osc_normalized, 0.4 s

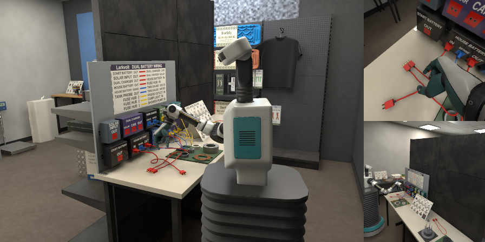R 463 -418 976, -31 39 -87, 95 3 -32, 24, tips 15 20 124, 15 74 125, 6 43 74, -10 40 66, -21 39 60. Base. Camera 17 1017 1453, 22 -95 -21, -98 -22 -2

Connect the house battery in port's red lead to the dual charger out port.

[-0.286, 0.134, -0.090, 0.260, -0.131, 0.605, 0.51, 0.000, 0.000, 0.000, 0.000, 0.000, 0.000, 0.000, 0.000, 0.000, 0.000, 0.000, 0.000, 0.000, 0.000, 0.000, 0.000, 0.000, 0.000]
